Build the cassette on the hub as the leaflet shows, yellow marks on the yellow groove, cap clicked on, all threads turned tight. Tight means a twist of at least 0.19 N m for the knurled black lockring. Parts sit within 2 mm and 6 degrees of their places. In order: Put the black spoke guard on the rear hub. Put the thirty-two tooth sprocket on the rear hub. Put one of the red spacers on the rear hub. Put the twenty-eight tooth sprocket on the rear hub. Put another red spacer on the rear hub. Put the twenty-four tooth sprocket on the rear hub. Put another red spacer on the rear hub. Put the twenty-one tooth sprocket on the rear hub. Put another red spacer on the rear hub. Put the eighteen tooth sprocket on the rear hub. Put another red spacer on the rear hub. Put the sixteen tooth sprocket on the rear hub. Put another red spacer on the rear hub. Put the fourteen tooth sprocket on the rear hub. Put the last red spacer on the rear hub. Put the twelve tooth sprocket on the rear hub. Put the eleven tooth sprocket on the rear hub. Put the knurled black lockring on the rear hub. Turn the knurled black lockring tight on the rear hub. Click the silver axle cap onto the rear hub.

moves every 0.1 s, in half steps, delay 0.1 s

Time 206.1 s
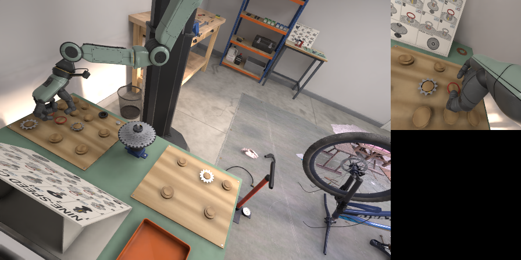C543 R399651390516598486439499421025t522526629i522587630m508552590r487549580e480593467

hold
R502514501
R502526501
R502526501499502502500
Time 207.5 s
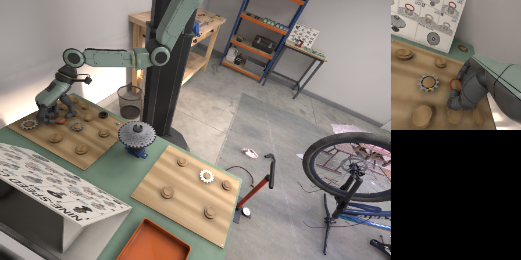C543 R399656391515598486438498421020t522529629i523584630m508552590r487549580e480593467

Rt500498500i500499500
Rt500500499i500498499m500500497r500500498
Rm500499496r500500496
Rt500503499i500498499
Ri500498500m500500496r500500496
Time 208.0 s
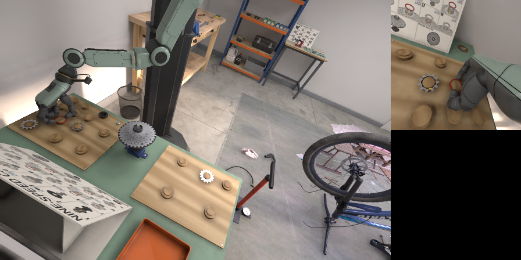C543 R399657391515598486438498421020t522529628i523583630m508552587r487549578e480593467

Rt500502500
Rm500501497r500501498
hold
Rr500501499
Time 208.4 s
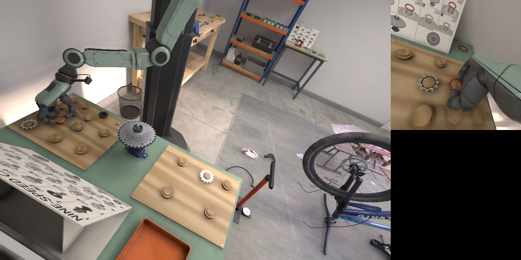C543 R399656391515598486438498421020t523529629i523583630m508553583r487550573e480593467

hold
R500500500
R500490500
R500480500
R502474501
R502474501
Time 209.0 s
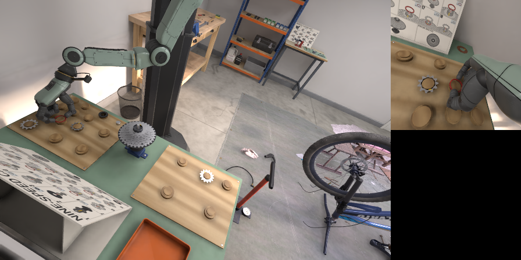C543 R399654391515598486438498421020t522529629i523583630m508553583r487550573e480593467

R500482500
hold
hold
hold
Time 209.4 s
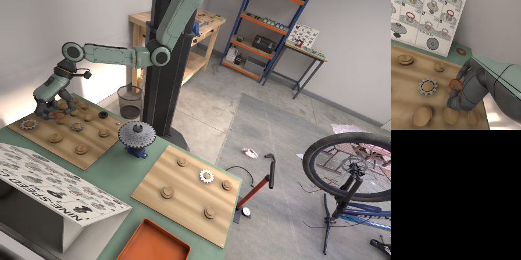C543 R399651391515598486438498421020t522529629i523583630m508553583r487550573e481593467

R514480496
R532460490502500499500
R556452485
R577452478502500499500
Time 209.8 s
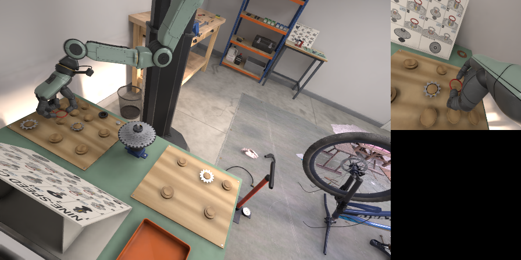C543 R406643389515598487438499421020t522529629i523583630m508553583r487550573e485594468

R588452475503498497500
R589450473503498497500
R586450474503500497500
R588450475504500495500t500503499i501496499m500500499
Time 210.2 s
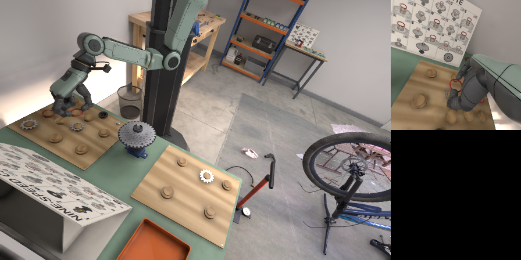C543 R425632383516598489438501421020t522529629i523583630m508553583r487550573e495597470

R588450475
R589450473503498497500r500500499
R590454473504498495500t500502499
R589456473
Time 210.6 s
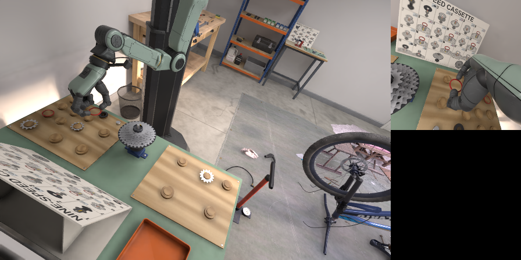C543 R445622378518598491438504421020t523529629i523582631m508553582r487550572e500598471

R593464472503500497500
R597472471504500495500
R597482471504498495500
R595494472
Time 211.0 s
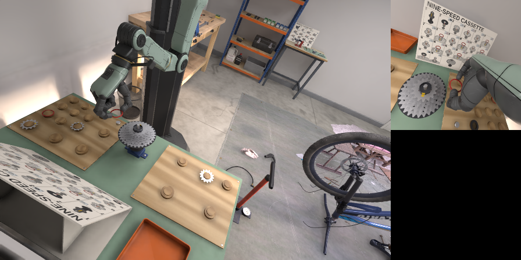C543 R463615373519598493438507422020t523529629i523582631m508553582r487550572e503598470

R584508476501498496500
R564518480
R534526489501500498500
R511530497
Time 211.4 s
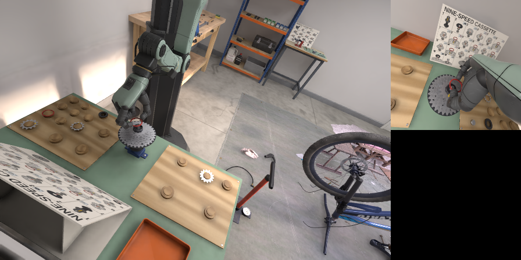C543 R480619368521598495439508421020t523529629i523582631m508553582r487550572e507598471

R502520501
hold
hold
hold
R500502500
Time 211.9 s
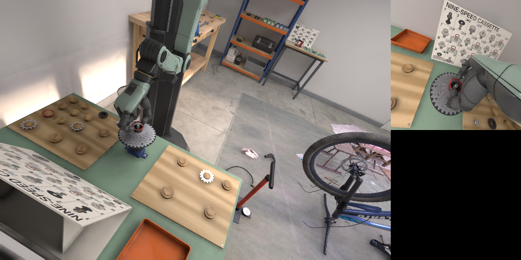C543 R480621368521598494439509421020t523529629i523582631m508553582r487550572e507598473

R500506500501500502500
R500506500
R500506500
R501504502
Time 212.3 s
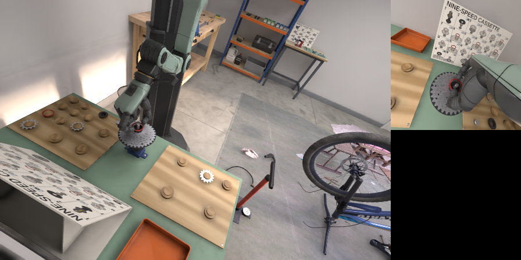C543 R480622368520598495439509421020t523529629i523582631m508553582r487550572e508598473

hold
R501498502
R503500503
R503502503495500503500
